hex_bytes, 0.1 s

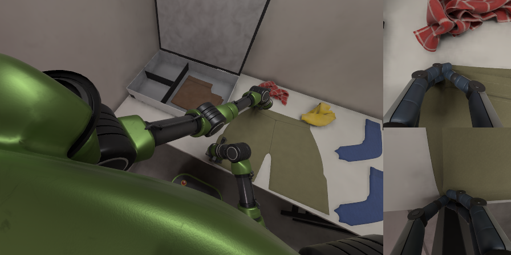R 117 773 186, 0 100 0, 90 0 -44, 0, tips 0 -5 146, 12 7 147, -12 4 145. L 416 774 528, 11 88 47, 89 11 -43, 0, tips 0 1 143, 12 0 145, -12 -11 145. Base. Head 26 64. Camera 797, 0 90 43, 100 0 0

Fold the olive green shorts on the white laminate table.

80280D7A28017FA7E2FFF80080080080080080080080080081D7FF7CB7F28047F9FEC800800800800800800800800800800800800800800
